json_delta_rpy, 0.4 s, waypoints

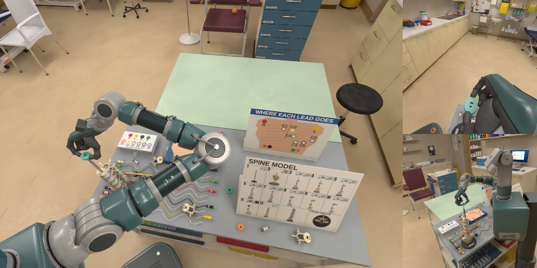R 321 -172 391, -33 38 -86, 73 68 2, 19, tips 17 23 107, 17 69 108, 6 45 64, -10 43 57, -21 41 52. Base. Camera -174 -336 969, 50 -29 -82, -55 -83 -5

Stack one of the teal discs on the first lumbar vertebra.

{"arm": {"position": {"x": 0.5, "y": -0.5, "z": -8.9}, "grip": 0.04, "thumb": {"thumb_x": 0.3, "thumb_y": 2.0, "thumb_z": -1.0}, "index": {"index_x": 1.1, "index_y": -4.3, "index_z": -1.2}, "middle": {"middle_x": 0.0, "middle_y": 0.0, "middle_z": 0.1}, "ring": {"ring_x": -0.1, "ring_y": 0.1, "ring_z": -0.1}, "little": {"little_x": 0.4, "little_y": -0.1, "little_z": 0.1}}, "base": {"forward": 0.1, "left": 0.1, "turn_left": 0.0}}
